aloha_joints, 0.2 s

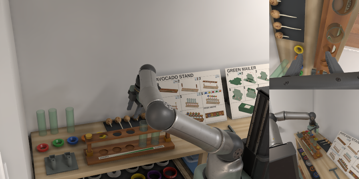R joints -9 58 -103 116 -108 -82 57, 322 -375 202, 22 -17 -96, -19 96 -21, 53. Torso joints 459. Base. Camera 765 865 985, -30 -84 -45, -95 33 3
[-0.156, 1.017, -1.792, 2.017, -1.888, -1.431, 0.988, 0.48, 0.459, 0.000, 0.000, 0.000]

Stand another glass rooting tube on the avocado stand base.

[-0.137, 1.040, -1.762, 1.946, -1.873, -1.415, 0.894, 0.48, 0.460, 0.000, 0.000, 0.000]
